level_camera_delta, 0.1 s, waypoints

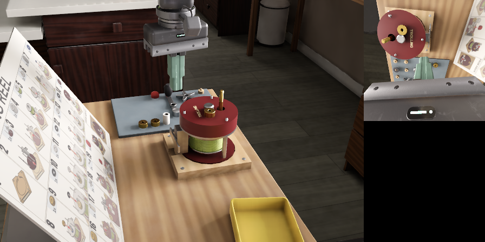R -9 358 715, 0 100 0, -92 0 -40, 0. Camera 515, 0 53 85, 100 -1 0

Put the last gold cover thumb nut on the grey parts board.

R511500492500507500529
